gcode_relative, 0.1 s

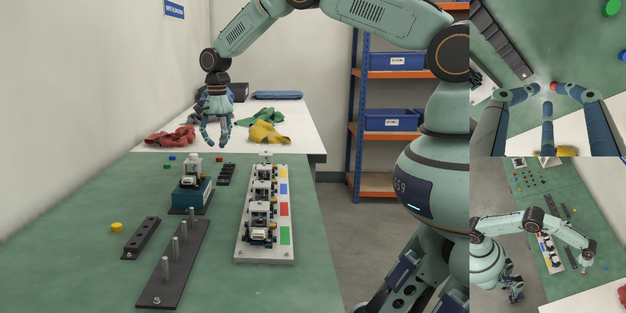R 446 -432 67, -1 2 -100, 23 -97 -2, 30, tips 0 -23 147, 20 11 146, -20 12 146. Base. Camera 576 793 364, -14 -95 -27, -99 15 -2

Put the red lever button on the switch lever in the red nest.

G91 G1 X0.0 Y-4.2 Z-10.0 A0.0 B-0.3 C0.7 S29.6
